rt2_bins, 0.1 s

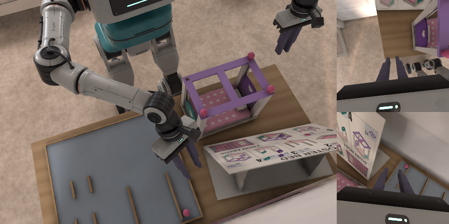R 698 -72 160, 49 15 -86, 35 -93 4, 37. L 452 400 176, 10 -1 -99, -7 -100 0, 20. Base. Camera 823 -191 963, -37 15 -92, 41 91 -1

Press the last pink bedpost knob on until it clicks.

0 140 120 116 131 122 123 182 128 128 128 128 128 128 215 128 128 128
